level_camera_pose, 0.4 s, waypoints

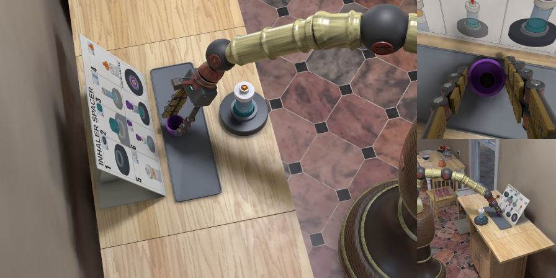R -138 1650 898, -48 85 -21, -41 0 91, 51. Camera 2612, -3 89 45, 100 3 0
R465913474452585479459500591051

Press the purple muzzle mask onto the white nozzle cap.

R465913474452585479459500591040
